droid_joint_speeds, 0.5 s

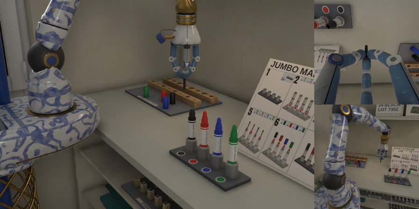R joints 1 22 -48 100 18 68 -112, 398 -269 225, 0 3 -100, 53 85 2, 5, tips 0 -11 146, 8 5 147, -9 5 146. Torso joints 490. Base. Camera -291 -1138 522, 53 78 -34, 83 -56 -1

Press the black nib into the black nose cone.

[0.52, 0.23, 0.03, -0.21, 0.16, 0.04, -0.50, 0.96, 0.000, 0.000, 0.000, 0.000, 0.000, 0.000, 0.000, 0.000, 0.000, 0.001, 0.000, 0.000, 0.000]
